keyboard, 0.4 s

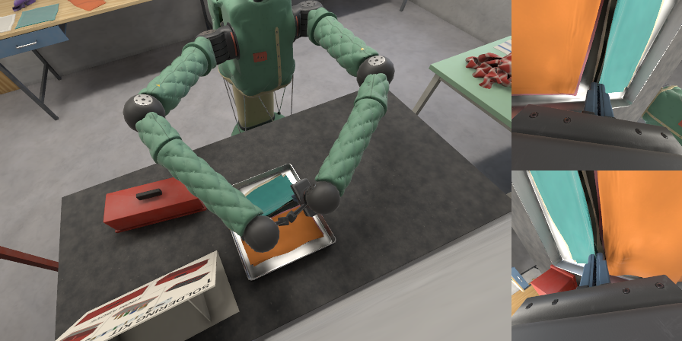R -82 763 276, -26 86 43, 42 50 -76, 3. L 83 771 371, -24 87 44, -43 -50 75, 2. Base. Camera 805, -6 84 53, 100 8 0

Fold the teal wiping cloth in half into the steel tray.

R> d1 f10 s2 L> f5 s1 x2
